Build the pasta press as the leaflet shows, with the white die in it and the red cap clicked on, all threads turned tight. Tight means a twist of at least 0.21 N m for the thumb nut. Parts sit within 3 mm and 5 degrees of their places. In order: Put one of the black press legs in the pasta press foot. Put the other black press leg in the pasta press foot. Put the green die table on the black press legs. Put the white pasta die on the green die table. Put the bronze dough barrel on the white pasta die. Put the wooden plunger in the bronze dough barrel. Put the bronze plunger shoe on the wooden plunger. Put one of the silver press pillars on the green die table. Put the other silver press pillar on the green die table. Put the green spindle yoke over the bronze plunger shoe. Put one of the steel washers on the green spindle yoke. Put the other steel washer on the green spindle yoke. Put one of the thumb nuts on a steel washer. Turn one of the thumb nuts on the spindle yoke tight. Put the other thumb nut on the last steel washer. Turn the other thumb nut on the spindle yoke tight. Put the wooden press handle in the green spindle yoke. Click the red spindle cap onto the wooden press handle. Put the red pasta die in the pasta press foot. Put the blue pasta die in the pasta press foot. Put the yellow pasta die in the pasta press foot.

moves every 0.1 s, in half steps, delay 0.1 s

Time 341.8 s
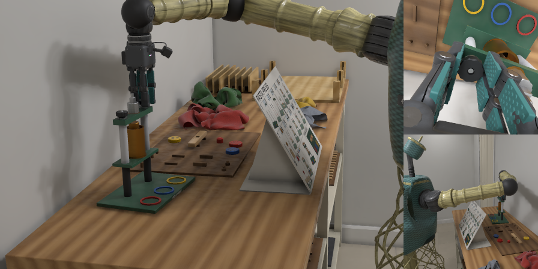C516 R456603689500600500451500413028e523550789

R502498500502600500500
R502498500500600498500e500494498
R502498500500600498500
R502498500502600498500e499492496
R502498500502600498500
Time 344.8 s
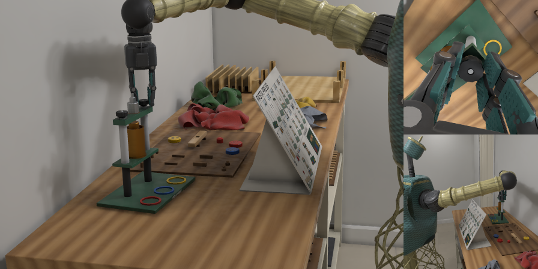C516 R456604689500600500598500518028e525540788

R501498496500416500500
R501498496500400500500e496512499
R502498498500400500500
R502500500500400500500e498510502
R502498500500400500500
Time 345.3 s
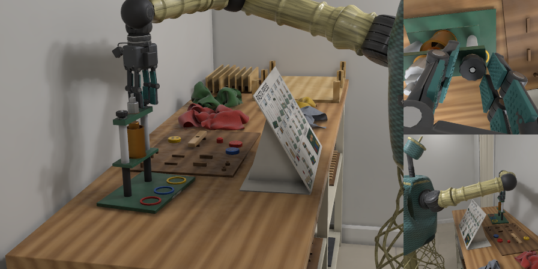C516 R456603689501600500557500582038e524543788

R502498500500400502500e498510502
R502498500500400502500
R502500500500400500500e498512502
R500498498500400500500
R500500498500402500500e498508500
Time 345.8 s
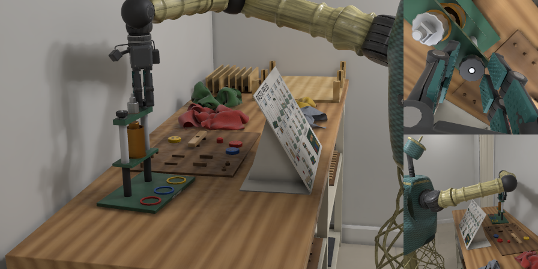C516 R456603689501600500466500594038e523545788

R502500498500400500500
R502500500500400502500e499514504
R500498500498402502500
R500500500498400500500
R502500500500400500500e498508500
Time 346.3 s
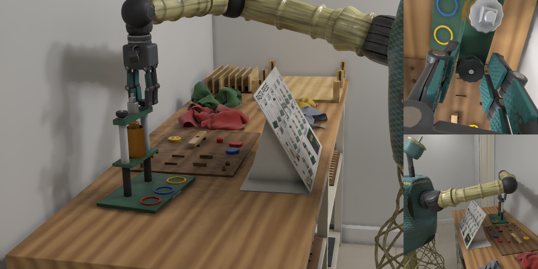C516 R456603689500600500404500528038e523547788

R502498498500400502500
R502498498500400502500
R502498500500400500500e498510500
R502498500500402500500
R500500498500400500500
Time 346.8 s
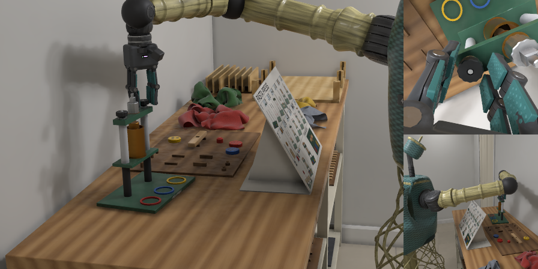C516 R456603689501600500421501438038e522549789

R500498498498400502500e498510500
R502500498498400502500
R502500500500400500500
R502498500500400500500e498508500
R502498498500402502485
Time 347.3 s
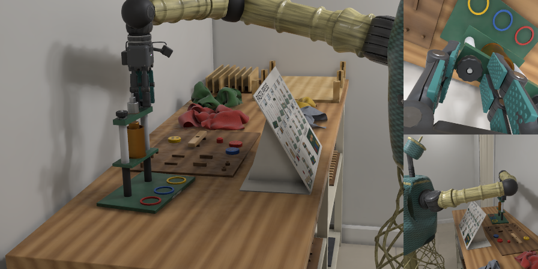C516 R456603689501600500505500400038e522551789

R502500498500454502500
R502500500500534500500
R502500498500584498500e500496498
R502500498500598498500
R502500498500600500494e500500500
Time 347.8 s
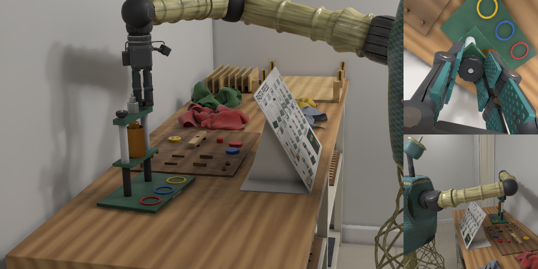C516 R456603689500600500496500400028e522550789

R502498498500602500500
R502498498500600498500
R502498498500600498500e500494498
R501498496500600498500
R501498496500600498500e499494496
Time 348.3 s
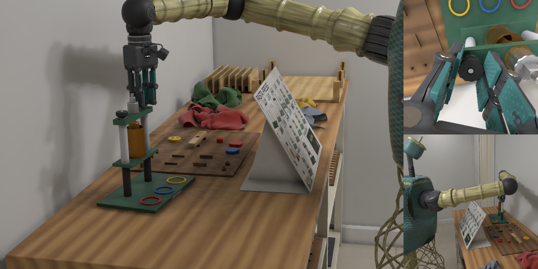C516 R456603689500600500416500445028e523549789

R501498496500600498500
R501498496500600498500e499492496
R501500496500600498500
R502500498500600498500e497496494
R502500498499600496500
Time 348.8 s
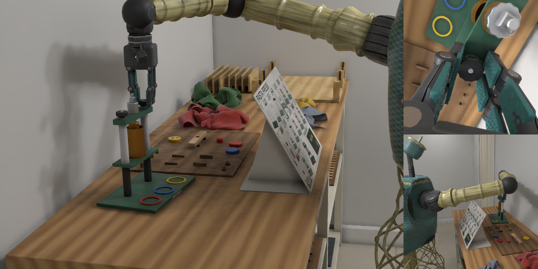C516 R456603689499600501407499536027e523547788

R502500498499600496500e500496498
R501500496500600498500
R501498496500600498500e502494500
R501500496498600498500
R501500496498600498500e502492500
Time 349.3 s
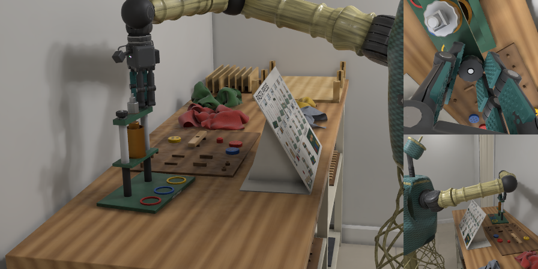C516 R456604689500600501475499597027e523544788

R501498496500600498500e500498500
R501498496500600498500
R501498496500600498500
R501498496500600500500e502492500
R501498496500600500500
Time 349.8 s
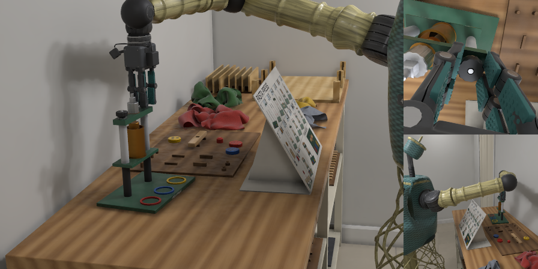C516 R456604689501600500564499577027e524542788

R501498496500598498500
R501498496500588498500e502494500
R501498496500550498500
hold
R501498496500502500500
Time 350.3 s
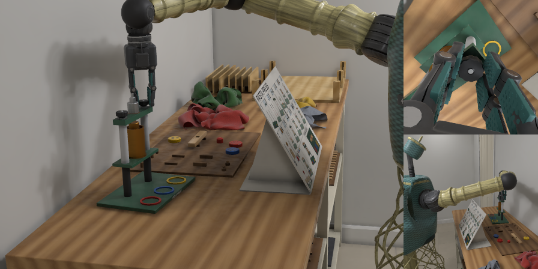C516 R456604689500600500598500518027e524541788

hold
hold
R502498498500500500500
hold
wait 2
R502498498498460500511
